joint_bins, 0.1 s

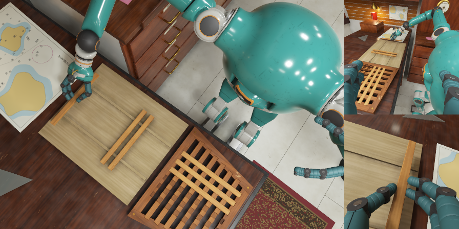R joints 74 117 -71 109 -85 18 -93, 540 -500 844, 67 8 -73, 32 -93 19, 15, tips 0 -17 145, 12 18 147, -12 12 147. L joints 48 66 55 137 -42 87 -85, 267 204 1128, 19 -91 -38, -98 -21 3, 126, tips 0 75 145, 12 -74 147, -12 -74 147. Torso joints 360. Base. Camera 601 21 1836, -23 -19 -95, -64 77 0

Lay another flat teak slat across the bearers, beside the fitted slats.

128 126 134 136 118 133 135 1 128 128 128 128 128 128 128 128 128 128 128 128 128 128 128 128 255 128 128 128 128 128 128 128 128 128 128 128 128 128
